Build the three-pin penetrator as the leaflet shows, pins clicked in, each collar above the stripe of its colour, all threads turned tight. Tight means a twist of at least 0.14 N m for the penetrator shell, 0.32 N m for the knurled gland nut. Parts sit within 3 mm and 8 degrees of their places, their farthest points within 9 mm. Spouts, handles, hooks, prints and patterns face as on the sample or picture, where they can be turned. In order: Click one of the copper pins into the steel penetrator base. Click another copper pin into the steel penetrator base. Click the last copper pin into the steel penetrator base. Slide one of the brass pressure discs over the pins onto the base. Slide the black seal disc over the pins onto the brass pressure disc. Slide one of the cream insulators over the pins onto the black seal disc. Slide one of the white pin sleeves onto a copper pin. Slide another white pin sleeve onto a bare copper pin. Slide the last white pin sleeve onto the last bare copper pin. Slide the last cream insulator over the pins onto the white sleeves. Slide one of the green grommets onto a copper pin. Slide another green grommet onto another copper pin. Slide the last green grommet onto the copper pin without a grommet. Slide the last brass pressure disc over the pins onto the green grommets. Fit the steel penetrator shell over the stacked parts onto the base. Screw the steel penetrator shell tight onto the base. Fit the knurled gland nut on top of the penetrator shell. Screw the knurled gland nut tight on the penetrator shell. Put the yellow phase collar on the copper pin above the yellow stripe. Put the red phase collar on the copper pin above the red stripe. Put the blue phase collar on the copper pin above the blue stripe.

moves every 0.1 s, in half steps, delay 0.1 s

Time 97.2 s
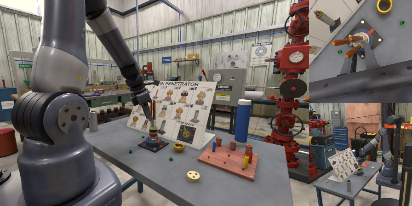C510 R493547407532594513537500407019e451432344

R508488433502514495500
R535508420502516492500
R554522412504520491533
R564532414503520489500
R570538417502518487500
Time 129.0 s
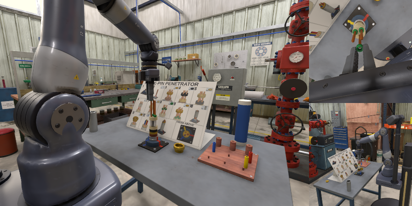C510 R494528408500600500537499407013e454432343

R499560498
R499564498
R499556498
R499544498
R499526498
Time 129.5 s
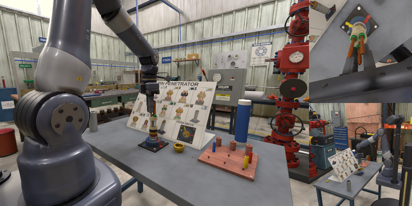C510 R494542408500600499537499407013e458434349

hold
hold
hold
R499508498
R499514498
hold
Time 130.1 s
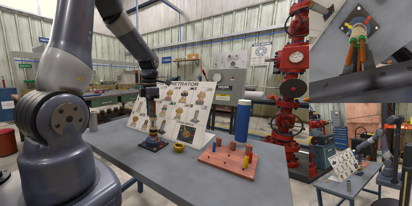C510 R494545408501600500537499407013e459434351

R499510498
hold
hold
R499506498
R499502498
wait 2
R500502500501500502510
R500502500501500502508
hold
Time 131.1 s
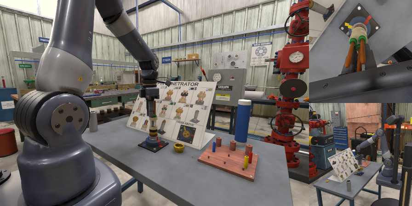C510 R494545408500600500537500407016e459434351

hold
R499492498
R501482497
R487468498499500498500
R462454498501500497500
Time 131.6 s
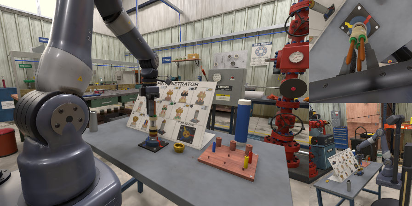C510 R494543408500600500537500407021e458434350

R441452513503500494500
R431460537503500489500
R431474562505498488531
R434486579507498487500
R438496585507498484500
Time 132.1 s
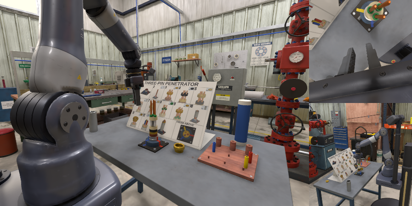C510 R477533418509600503538499407030e451432345

R444502589507498484500
R451506592508498486500
R456512594508498486500
R460516596507496484500
R463518597507496484500
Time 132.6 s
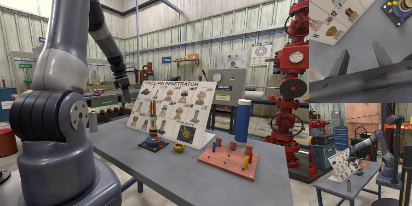C510 R463535443524597509539499408052e446436361

R467520597508496486500
R472522596510496485500
R477526598509496483500
R482530598509496483500
R489532598509496483500
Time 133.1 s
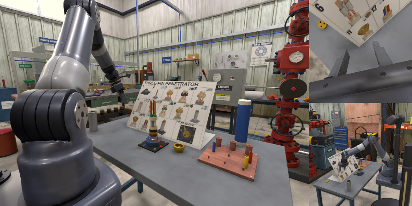C510 R455541468536592516542499409052e440449383

R497536600511494482500
R507540597511494482500
R516546594511494482500
R531550588511494482500
R544552583511492482500
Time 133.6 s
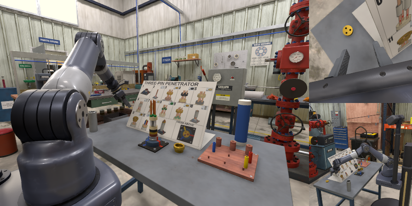C510 R455553497550582526547500412052e435470402

R555554572511492482500
R560558562509492483500
R556554546508494486500
R547544531507496492500
R529528516504496495500
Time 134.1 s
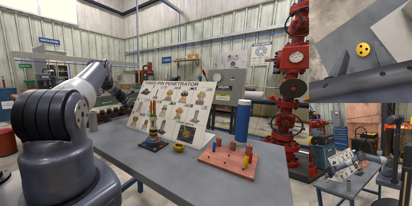C510 R469569514559572535552499414052e438493414

R515512503
R505500497502500499500
hold
hold
hold
hold
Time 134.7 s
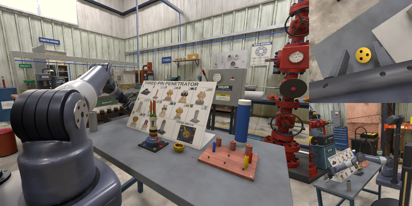C510 R471572516560571537553500415052e440497415

R501496497
hold
R501496497
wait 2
R499518498
R500538500
R502536499
R502518499
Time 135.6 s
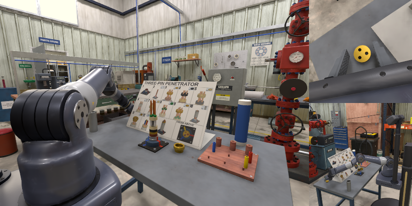C510 R471576516560571537553500415052e440500416

R501506497
hold
hold
R499498498500500500479
hold
hold
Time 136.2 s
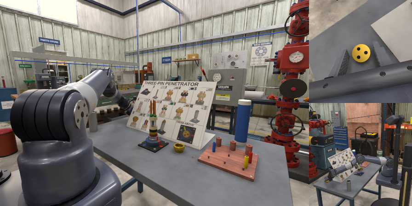C510 R472579516560571537553500415048e440502417

R501496497
hold
hold
R501488497
R498474497
R490448490500508500500
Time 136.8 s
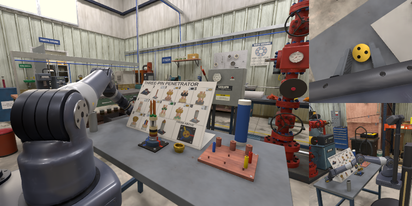C510 R472578516560571537553500415037e440502417

R480424481500518500500
R472410470501528502500
R469412458499534503500
R470416450498538501500
R474424446500538500500
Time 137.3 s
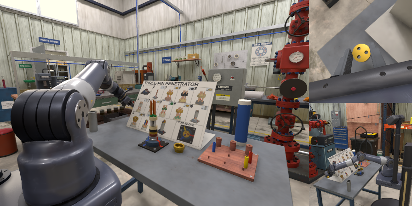C510 R466559510565572525536500407037e436494414

R478430441500538500500
R482434436500538500500
R488440433500538500500
R495444430500540500500
R506450425500540500500
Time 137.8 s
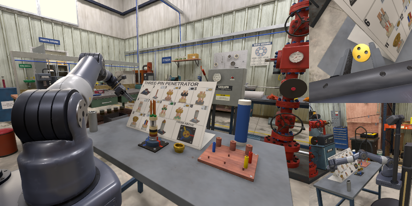C510 R460541495570572501502500400037e432486411

R511454422499538498500
R520456418499538498500
R525460415499538498500
R532464411499538498500
R537468408497538499500
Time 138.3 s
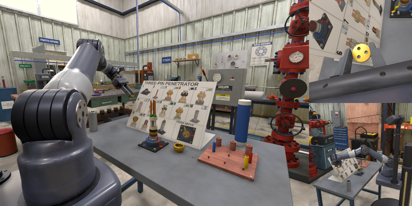C510 R464529474566571477467500406037e435473404

R544470406497538499500
R549474404499540498500
R552478402499538498500
R555482402497534499500
R557486401499532498500
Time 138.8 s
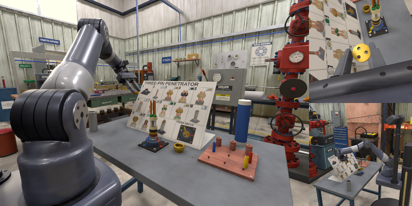C510 R476521449555570454436500423037e444459394

R557492406500530500500
R559498409501528502500
R557502417501524502500
R543508434501516502500
R531510453503510501500
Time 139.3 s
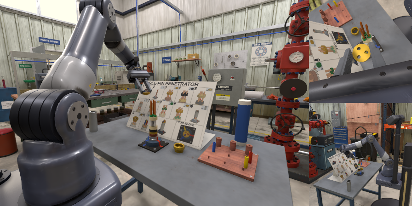C510 R491520425540570441418500443037e454448381

R517506477502506499500
hold
hold
hold
R508502473500498500500
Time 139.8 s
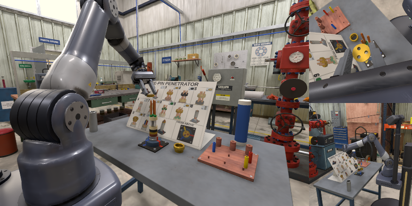C510 R495522419537571440415500447037e456446378

R515506450500496500500
R518504446500496500500
R513506458
R505512476500498500500
R502518492
